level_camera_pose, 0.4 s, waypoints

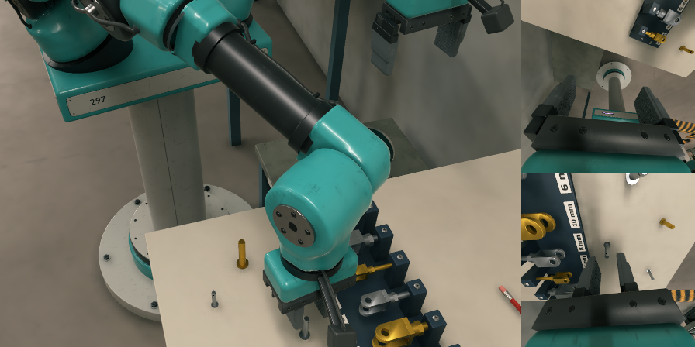R 57 603 371, 1 100 0, -91 0 -42, 28. L 208 414 643, 0 100 0, -91 0 -42, 94. Camera 1497, 0 71 71, 100 0 0
R514651343501600500409500458028 L552604411500600500409500458094

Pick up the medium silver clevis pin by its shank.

R515660343501600499409500458028
